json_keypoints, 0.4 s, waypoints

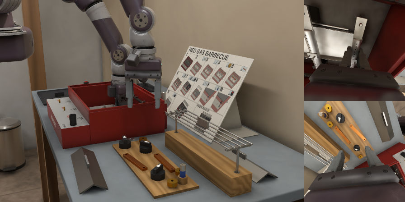R 400 -386 177, -1 0 -100, -89 46 1, 64. L 415 -118 54, -5 0 -100, 0 -100 0, 21. Base. Camera 67 -1245 439, 37 89 -27, 92 -39 -2
{"right": {"points": [400.8, -386.4, 297.2, 437.0, -405.9, 176.9, 362.6, -366.8, 177.6]}, "left": {"points": [421.7, -118.2, 173.8, 415.2, -138.9, 54.0, 415.3, -97.8, 53.9]}, "base": [0.0, 0.0, 0.000]}

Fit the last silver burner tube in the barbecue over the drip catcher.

{"right": {"points": [401.0, -386.5, 297.2, 437.0, -406.1, 176.8, 362.6, -367.0, 177.5]}, "left": {"points": [421.2, -118.3, 177.7, 415.3, -145.3, 57.9, 415.4, -91.2, 57.9]}, "base": [0.2, -0.2, 0.000]}
